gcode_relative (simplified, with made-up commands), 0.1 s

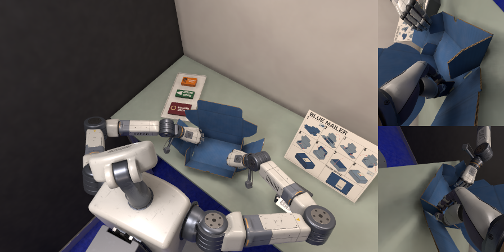R 473 -149 85, 34 4 -94, -11 99 0, 7, tips 15 35 125, 21 54 125, 4 60 125, -12 58 122, -28 60 109. L 543 98 53, 46 5 -89, -12 99 0, 0, tips 15 -42 123, 20 -54 125, 5 -53 125, -12 -51 121, -27 -50 109. Base. Camera -146 -382 1352, 47 35 -81, 45 -89 -12

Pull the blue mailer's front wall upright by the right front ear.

T1 G91 G1 X0.0 Y0.0 Z0.0 A0.0 B0.0 C0.0 S0.0
T1 M100 (thumb) 0.0 1.3 0.0
T1 M100 (index) 0.1 -1.0 -0.2
T1 M100 (middle) 0.0 -2.2 0.0
T1 M100 (ring) 0.0 -1.6 0.0
T1 M100 (little) 0.0 -1.6 0.0
